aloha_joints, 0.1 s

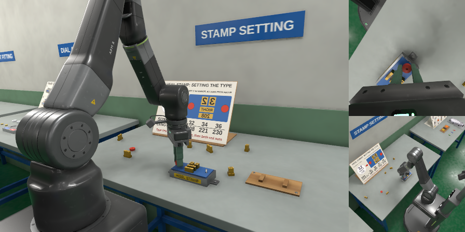R joints -3 40 111 0 29 -135, 430 -45 49, -1 0 -100, 67 74 0, 23. Torso joints 518. Base. Camera -179 -455 392, 80 55 -24, 55 -83 -5
[-0.054, 0.690, 1.943, 0.000, 0.512, -2.349, 0.21, 0.518, 0.000, 0.000, 0.000]

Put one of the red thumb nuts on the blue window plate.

[-0.053, 0.697, 1.941, 0.003, 0.506, -2.353, 0.00, 0.518, 0.000, 0.000, 0.000]
